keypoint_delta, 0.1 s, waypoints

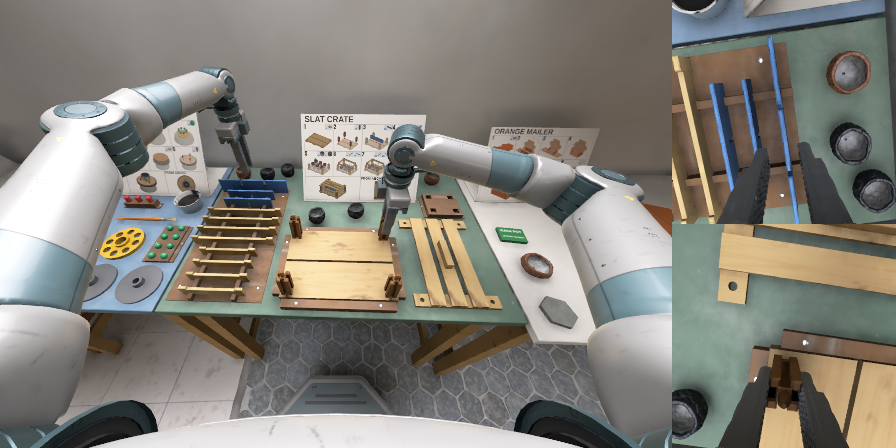R 147 507 434, 0 100 0, -3 0 -100, 27. L -316 462 675, 0 100 0, 3 0 100, 30. Base. Head 0 49. Camera 586, 0 75 66, 100 0 0

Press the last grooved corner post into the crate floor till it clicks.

R500507500499500473501500527 L500500500501500500500500500 B500500500
